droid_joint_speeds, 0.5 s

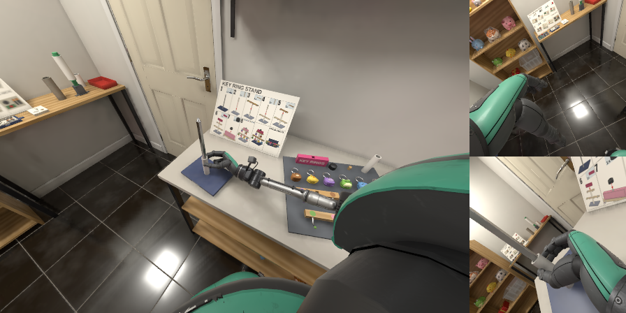R joints 20 38 -44 75 15 27 113, 549 -127 890, 29 96 -1, 96 -29 6, 19, tips 17 29 125, 24 64 125, 7 63 125, -10 43 56, -22 42 51. L joints 81 133 -40 126 108 -82 41, 251 463 1277, 11 -17 -98, -82 -57 1, 96, tips 15 12 123, 21 -106 124, 4 -106 125, -13 -107 122, -28 -104 102. Torso joints 321. Base. Head -25 43. Camera 97 -35 1379, 63 -31 -71, -42 -91 2

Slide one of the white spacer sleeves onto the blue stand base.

[-0.01, 0.00, 0.01, 0.01, 0.00, 0.00, 0.00, 0.77, 0.001, -0.034, 0.010, 0.002, 0.018, 0.005, 0.002, 0.021, 0.008, 0.000, 0.000, 0.000, 0.000, 0.000, 0.000, 0.01, 0.01, 0.00, 0.00, 0.00, 0.00, 0.00, 0.00, 0.000, 0.000, 0.000, 0.000, 0.000, 0.000, 0.000, 0.000, 0.000, 0.000, 0.000, 0.000, 0.000, 0.000, 0.000, 0.000, 0.000, 0.000, 0.000, 0.00, 0.00]
